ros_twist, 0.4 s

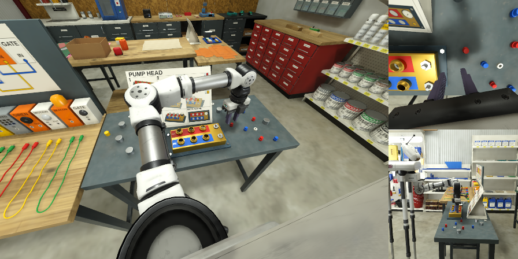R 630 -341 97, 0 0 -100, 13 -99 0, 34. Base. Head -18 48. Camera 245 -24 540, 64 -21 -74, -31 -95 0

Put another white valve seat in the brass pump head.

twist: {linear: {x: -0.042, y: -0.227, z: -0.042}, angular: {x: 0.00, y: 0.02, z: 0.00}}
gripper: {position: 0.034}
cmd_vel: {linear: {x: 0.000, y: 0.000}, angular: {z: 0.000}}
head: {pan: 0.00, tilt: 0.00}
